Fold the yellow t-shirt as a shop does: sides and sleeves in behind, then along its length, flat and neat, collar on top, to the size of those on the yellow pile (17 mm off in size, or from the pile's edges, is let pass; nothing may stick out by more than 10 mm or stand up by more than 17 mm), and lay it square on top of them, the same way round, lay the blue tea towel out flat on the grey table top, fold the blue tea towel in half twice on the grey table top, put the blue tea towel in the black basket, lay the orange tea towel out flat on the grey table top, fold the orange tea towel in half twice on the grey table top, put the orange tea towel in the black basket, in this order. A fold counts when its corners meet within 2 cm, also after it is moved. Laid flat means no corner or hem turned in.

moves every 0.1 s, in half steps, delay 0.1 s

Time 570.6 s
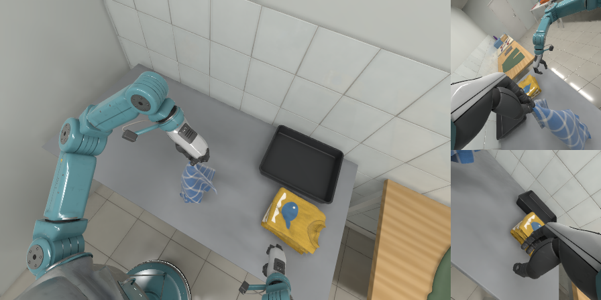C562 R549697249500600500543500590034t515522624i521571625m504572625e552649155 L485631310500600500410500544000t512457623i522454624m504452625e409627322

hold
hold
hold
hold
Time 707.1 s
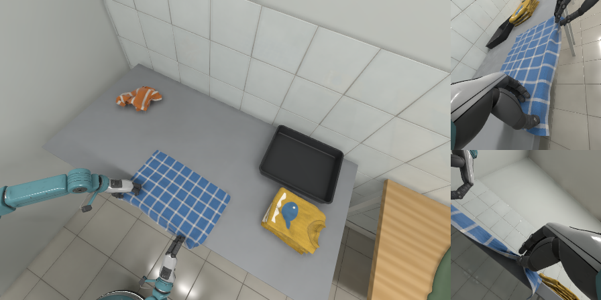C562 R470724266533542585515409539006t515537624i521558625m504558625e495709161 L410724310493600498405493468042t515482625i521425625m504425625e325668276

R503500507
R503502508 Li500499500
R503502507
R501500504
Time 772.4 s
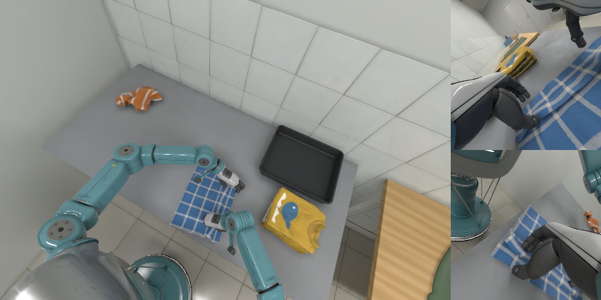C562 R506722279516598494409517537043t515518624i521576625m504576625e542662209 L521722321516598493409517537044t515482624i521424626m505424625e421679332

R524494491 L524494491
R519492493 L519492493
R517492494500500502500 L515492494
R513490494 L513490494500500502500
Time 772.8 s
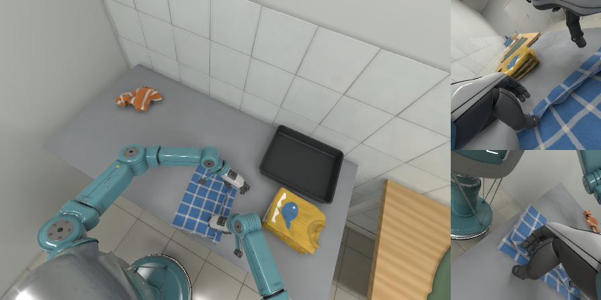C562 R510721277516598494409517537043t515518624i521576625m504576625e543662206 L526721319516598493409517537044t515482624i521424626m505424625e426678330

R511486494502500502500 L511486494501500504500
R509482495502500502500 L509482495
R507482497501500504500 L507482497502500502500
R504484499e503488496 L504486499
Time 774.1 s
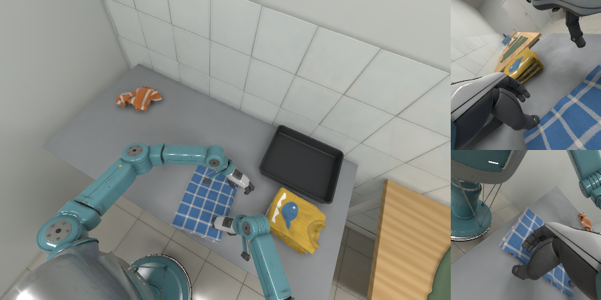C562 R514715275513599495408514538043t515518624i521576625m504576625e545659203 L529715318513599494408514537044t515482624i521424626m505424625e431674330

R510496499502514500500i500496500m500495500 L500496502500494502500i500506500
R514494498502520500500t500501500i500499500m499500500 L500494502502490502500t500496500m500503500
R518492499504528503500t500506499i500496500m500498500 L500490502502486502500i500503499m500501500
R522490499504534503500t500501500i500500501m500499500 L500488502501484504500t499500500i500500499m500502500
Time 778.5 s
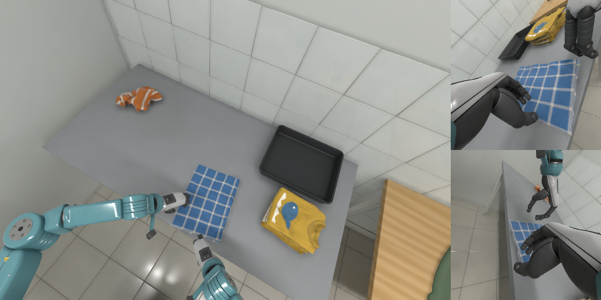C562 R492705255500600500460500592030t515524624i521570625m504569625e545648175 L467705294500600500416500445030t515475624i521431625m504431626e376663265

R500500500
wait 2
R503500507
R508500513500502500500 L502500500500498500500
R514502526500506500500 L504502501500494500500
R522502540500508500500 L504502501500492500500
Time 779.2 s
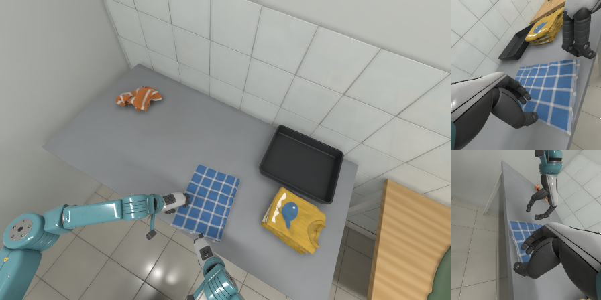C562 R493705256500600500461500592030t515524624i521570625m504569625e545648175 L467705294500600500417500445030t515475624i521431625m504431626e376663265

R527504550498510500500 L504504501500490500500
R529506553498512500500 L504506501500488500500
R527508550500512498500 L506510501500488502500
R526508546500512498500 L506512501500488502500
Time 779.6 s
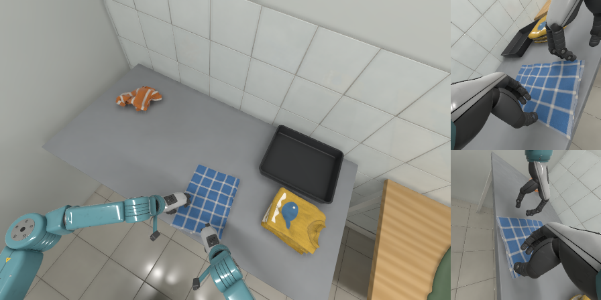C562 R498706266499600499467501595030t515524624i521570625m504569625e542650180 L468705294500600500421500439030t515475624i521431625m504431626e378663265

R524508542500514500500e480502525 L504514501500488500500
R520512539500514500500e480502523 L504516501500488500500
R517514533500512498500e481504521 L504516501500488502500
R516516527500512498500 L504518501500488502500
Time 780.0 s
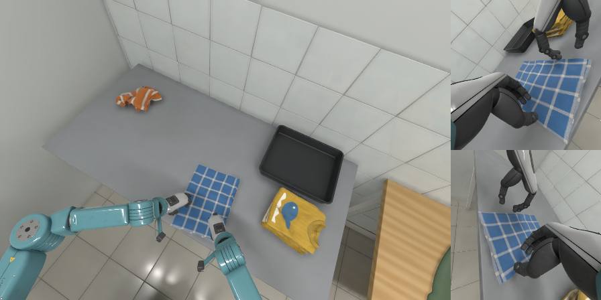C562 R503708275500600499477501597030t515524624i521570625m504569625e537651186 L469708294500600499427499432030t515475624i521431625m504431626e380664265

R513516522500512500500 L504518501500488500500
R509520520500512500500 L502524500500490500500
R508530515500510500500 L502530502500490500500
R506542511500510500500 L502538500500492500500
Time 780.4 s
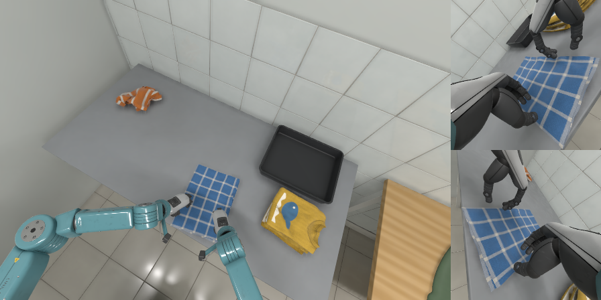C562 R506711280500600498485502599030t515524624i521570625m504569625e534653189 L470713294499600499433499426030t515475624i521431625m504431626e382666264

R505546507500510498500 L504540501500494500500
R503544505500508498500 L502538500500494500500
R501530504502506500500 L502528500
R500518502 L500516500500498500500
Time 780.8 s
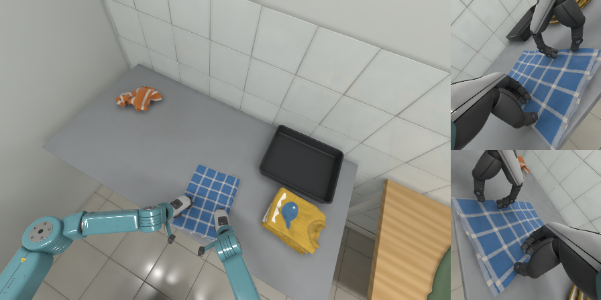C562 R507719282500600498491502600030t515524624i521570625m504569625e532657191 L471720294499600499437498423030t515475624i521431625m504431626e383670263

R500508500 L500506500500498500500
hold
L500500500
hold
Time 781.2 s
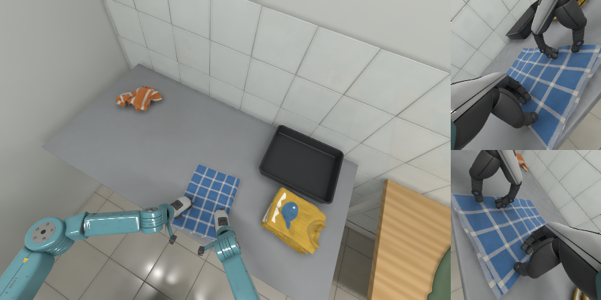C562 R507723282500600499493501600030t515524624i521570625m504569625e532659191 L471723294499600499438498421030t515475624i521431625m504431626e384671263

hold
hold
hold
R502498500
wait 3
R500502500 L500502500
R500504500 L500504500
R500506500 L500506500
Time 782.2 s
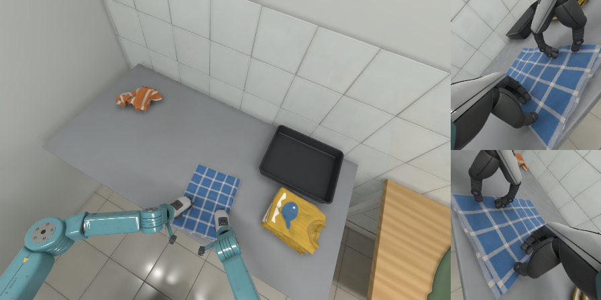C562 R508723282500600499493501600030t515524624i521570625m504569625e532659191 L471723294499600499438498422030t515475624i521431625m504431626e384672263

R500506500 L500506500
R500506500 L500506500
R500506500 L500506500
R500508500 L500506500
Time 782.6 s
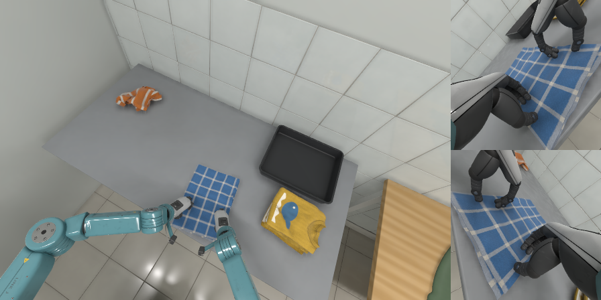C562 R508724282500600499493501600030t515524624i521569625m504569625e532659191 L471724294499600499438499422029t515475624i521431625m504431625e384672263

hold
R500506500498500500500t500500501m500501501 Li500499501
Lm499499500
Rt500501501
hold
R498508498m500502500 L498508498i500498500
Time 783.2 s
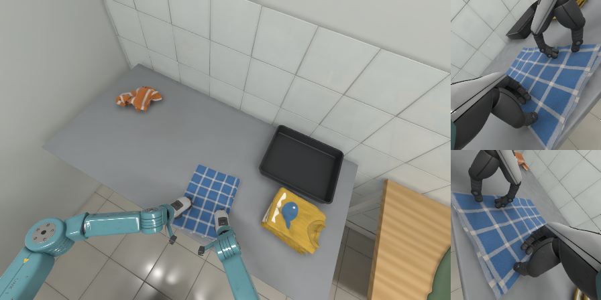C562 R508724282500600499493501600030t515524625i521569625m504569625e532660192 L471724294499600499438499421029t515475624i521432626m504431625e384672263

R499508496500502500500
R498508490500504500500 L499508494498504502500
R496506485500504500500t501499500 L497506492498506502500
R495506481498504500500 L496506487498506500500m501500500
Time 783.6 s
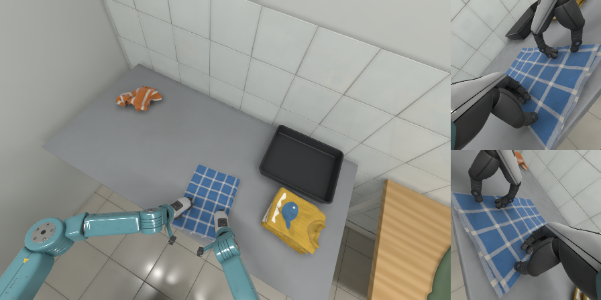C562 R507724281500600499495501600029t514526625i521570625m504570625e532659191 L470724294499600499437499423030t515475624i521430625m504430625e383672263

R493508479498506500500t501498500 L496508487500506500500i501499500
R493506479500506500500t501497500m500500501 L496508487500506502500
R493506477500506500500 L496508485498506502500
R493508477498506500500i500499500m500499501 L496508485498506502500t500499500i500501500
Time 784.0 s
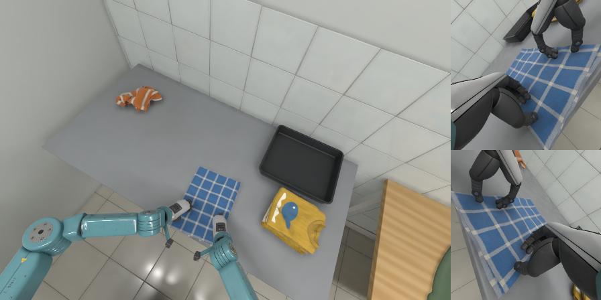C562 R506724277500600499499501600030t515525624i521570625m504571625e535658189 L470724291500600500434499425031t515475624i521429625m504430625e381673263

R493508479498508502500t501498500m500499500 L496508487498506502500t500494499i500504499m500502499
R493508479498508502500 L496508487498508502500t501489498i499507499m500504499
R493508477498506500500 L496508487498508502500t501489497i499508498
R493508477498506500500 L496508487500506502500t501493499m500503500
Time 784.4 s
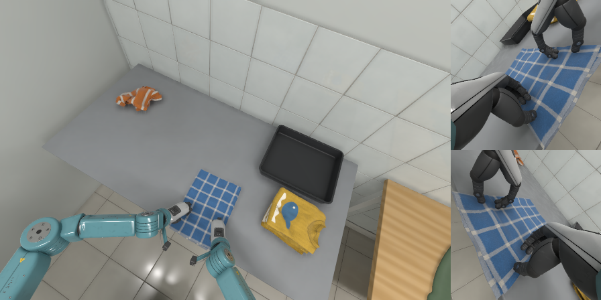C562 R504724273500600499504501600030t516524624i521569625m504569625e537657187 L469724289499600499430499429021t516469623i521434624m505432624e380673263

R495508479498506500500i500501500 L496508487500506502500t500499500i500502500
R496508483 L496506489t499503502i501499501m500500501
R496508489498502500500 L497506493498504500500t499504501i501498501
R499508494t500499500 L499508496t499504501
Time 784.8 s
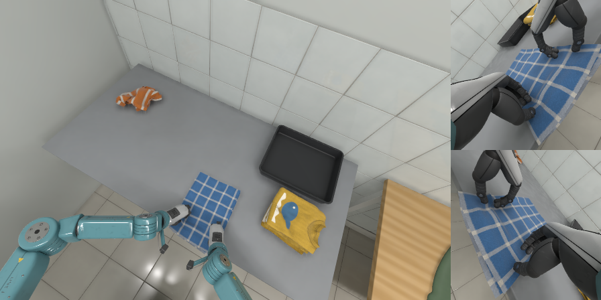C562 R503724269500600499507501600030t516524624i521569625m504570625e538657185 L469724287499600500428499431016t516466623i521436624m505434624e378673263

Li500499501m500500501
Lt500503501i500499501
hold
Rt499499500
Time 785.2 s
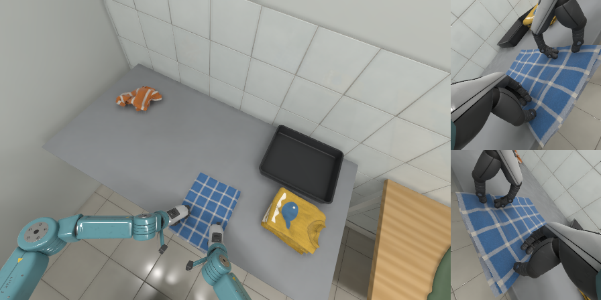C562 R503724269500600499508501600030t516524624i521569625m504570625e538657185 L469724287500600499427500432019t515470624i521436625m504435625e378673263

hold
R499508496 L498508498
R499508494 L497508495
R499506492 L497508493
R498506490i501500500 L495508491
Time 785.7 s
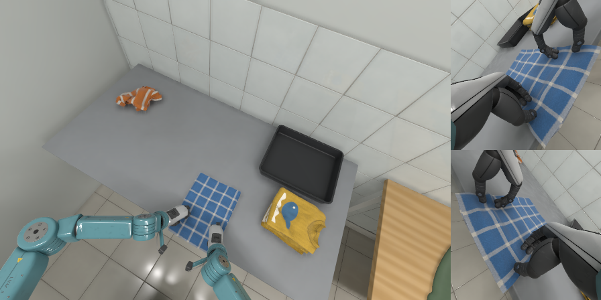C562 R503724268500600499508501600031t515524624i521569625m504570625e539657185 L468724286500600499427499432020t515470624i521436625m504435625e377673263

R497508492 L495508491
R497508493 L495508493i500499500
R499508494t500500501 L497508495
hold
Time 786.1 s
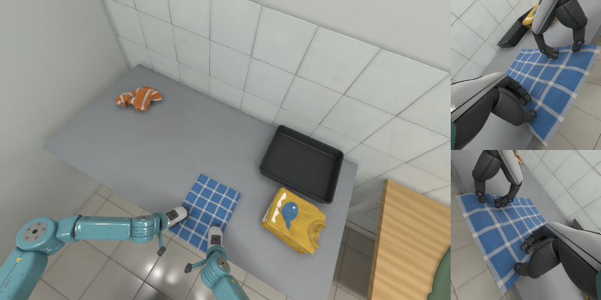C562 R502724267500600499508501600030t515524624i522569625m504570625e539657184 L468724285500600499427500432021t515470624i521435625m504435625e377673263

hold
Ri499500500
Rt501498500i499501500
R500506498t501493500i499506500m500505501 L500506498t500502500i500499500m500499500
R498502500t501492500m500506501 L500504498t500506500i500495500m500495500
R498496500500500502500t500492500m500507500 L498496498497498504500t500509500i500492500m500492500
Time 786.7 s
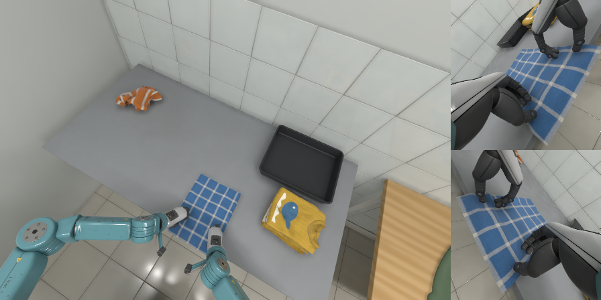C562 R502724267500600498508502600034t515522625i521572625m504571625e539657184 L468724285500600499427499432022t515471624i521434625m504434625e377673263

R500486500t500494500i500501500m500506500 L498484498t500509501i500492501m500492501
R500476500504502501500t500499500m500504500 L498474498502498498500i500494501m500494501
R499472496508502499500t500502500m500499500 L497470495505498495500t500503500i500498500m500498500
R498474490514502498500t500503500 L489472494509500491500
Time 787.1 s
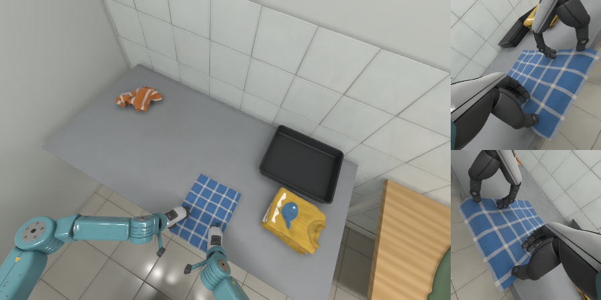C562 R502720267500600500509500600044t515516625i521575625m504577625e540656183 L467720284500600500428499431040t515480625i521426626m504426626e377672263

R496476485520504499500 L481476491514500486500
R493484481525506498500m500499500 L478486483517500482500
R491494476525504498500m500499500 L479494477519498481500
R490502472527504496500 L481502475519498481500
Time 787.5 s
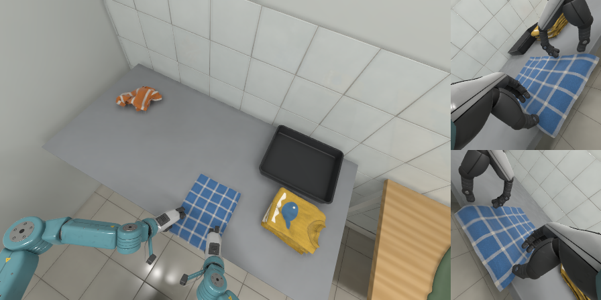C562 R501716264501599513511487598041t515519625i521574625m504575625e544656178 L464716282509599509429512431040t515481624i521426625m504426625e369672263

R489504468529504496500e516530472 L482504471521498481500
R487504466529502496500 L483506467521496481500
R485506465529502496500 L483506465519496481500e470530485
R485508465529504496500 L483508467519496481500e470532483
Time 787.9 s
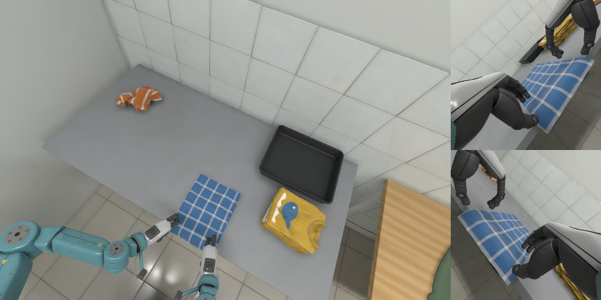C562 R499716258504594533513466593040t515519625i521574625m504574625e548663172 L461716277522594524433533433040t515481624i521426625m504426625e361679261

R485508465529504496500 L482508469521496479500e472536482
R486508470527502494500 L482510471521496479500
R488508472527504494500 L486508474521498481500
R491510478529504496500 L489510480521498481500
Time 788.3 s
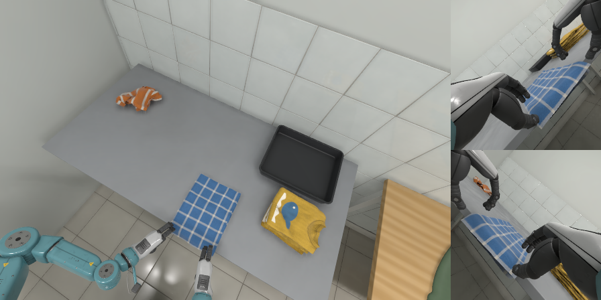C562 R496717252508585552514447584040t515519625i521574625m504574625e549672167 L458717271536585538442552438040t515481624i521426625m504426625e355686257

R492512485531502496500 L490512486521496479500
R496514489531502494500e489542490 L493514491523496479500
R497518492531502493500e486540496 L495518493525498479500
R497524493533502493500e482544495 L497522493526498477500
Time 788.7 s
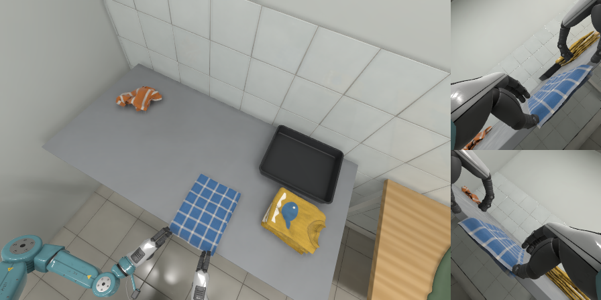C562 R494719249513569571513428568040t515519625i521574625m504574625e547682164 L456719268547570554454572448040t515481624i521426625m504426625e352695251

R497528493533502493500e478548497 L497526495526498477500
R497528493531502494500 L497528495525498479500
R499530496529502494500 L496530497523498481500
R498526498523502495500 L496526497519498483500
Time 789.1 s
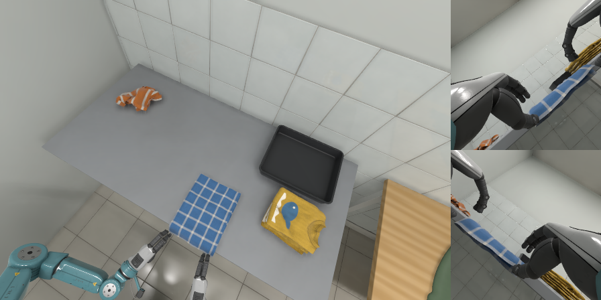C562 R494724248517550585511413549040t515519625i521574625m504574625e543692163 L455724267556551565467586462040t515481624i521426625m504426625e351703246

R498520498519502497500 L498522498514498488500
R498514500512502498500 L500514498509498491500
R500510500507500497500 L500508500507500495500
R500504500504500499500
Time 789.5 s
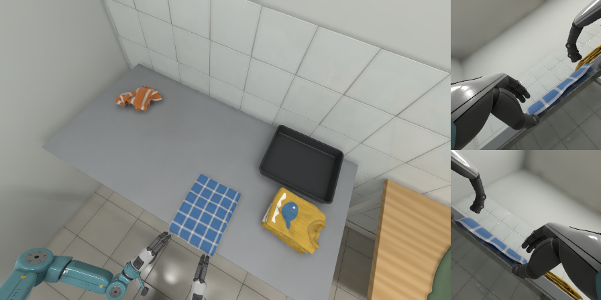C562 R494728248519539590509408538040t515519625i521574625m504574625e539698163 L455728267559539570475592470040t515481624i521426625m504426625e353707242

hold
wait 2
L500500500
Rt500496500i500504500m500504500 Lt500504500i500496500m500496500
Rt500493500i500507500m500508500 L500500500500500498500t500507500i500493500m500492500
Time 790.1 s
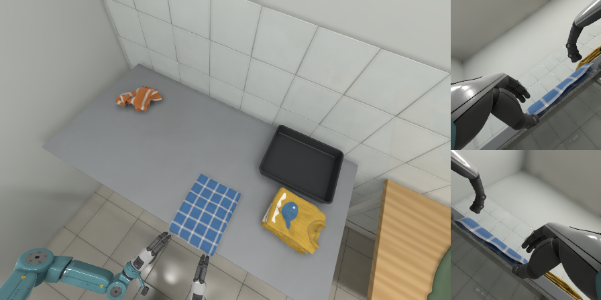C562 R494728247519537591509407536041t515519625i521575625m504574625e538699163 L455728267560538571475592471040t515481624i521426625m504426625e353708242

R500500502502502498500m500507500 L500502500503498496500t500507500
R498502502507502497500 L500504500507498495500
R498504502510504498500 L502504502509496493500
R498506502513504496500 L503504505511496492500
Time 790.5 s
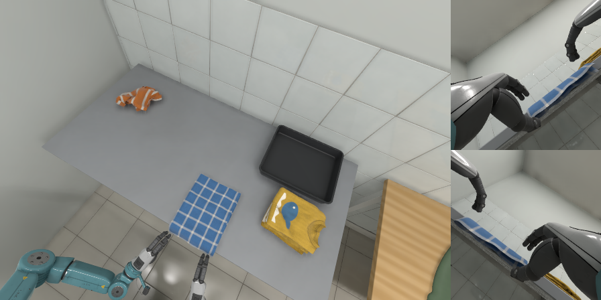C562 R494728248521534592508406533054t515512625i521581625m504582625e537700164 L455728267560534572478594473054t515488624i521419625m504418625e354709241

R499506504513504496500 L503506505511496492500
R501506506508502497500 L505506507507498493500e518504503
R504504511 L506504511
R508504515502500500500e496496514 L508504517
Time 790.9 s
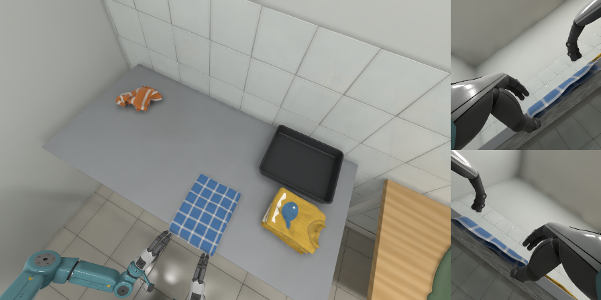C562 R494729249524527593506404526054t515512625i521581625m504582625e534703165 L456729268560526576484596479055t515488624i521419625m504418625e358711240

R509504520 L509504520
R511504522 L511504520
R511502522 L511502520
R509500520 L509500520
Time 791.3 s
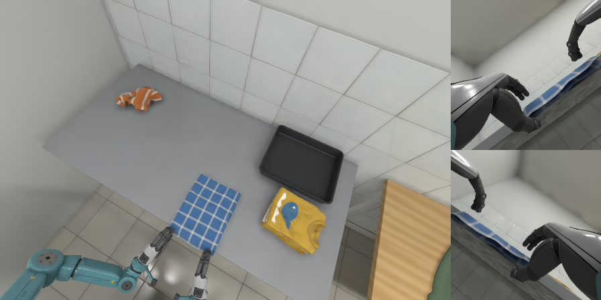C562 R496730253524526594506403525054t515512625i521581625m504582625e533702167 L458730272560526576484596479055t515488624i521419625m504418625e360711242

R509500520 L507500519
R510500518 L509500520
R510498518 L510498518
R508498515 L508498515
